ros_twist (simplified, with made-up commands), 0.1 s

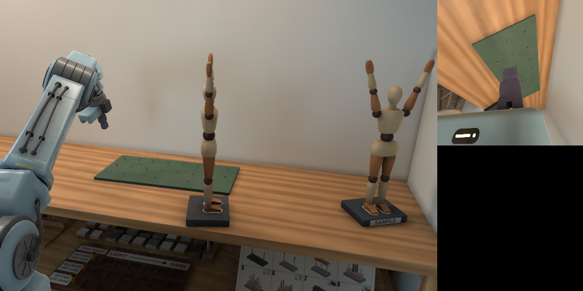R 759 220 177, 29 -6 -95, 95 -7 30, 0. Camera -297 -430 541, 91 22 -34, 24 -97 2

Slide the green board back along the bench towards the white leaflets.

twist: {linear: {x: 0.074, y: 0.120, z: -0.203}, angular: {x: -0.19, y: -0.08, z: 0.44}}
gripper: {position: 0.000}
